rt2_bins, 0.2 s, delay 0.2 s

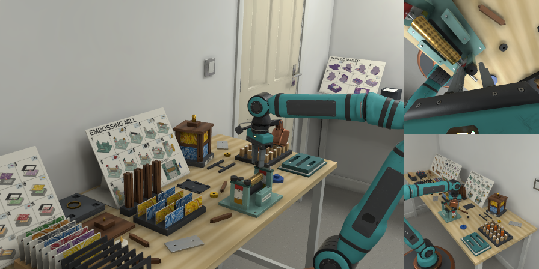R 392 -46 126, 0 0 -100, 78 -62 0, 33. Base. Camera -57 1508 756, 38 -87 -31, -91 -41 2

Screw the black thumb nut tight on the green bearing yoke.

0 128 128 128 127 127 211 179 128 128 128
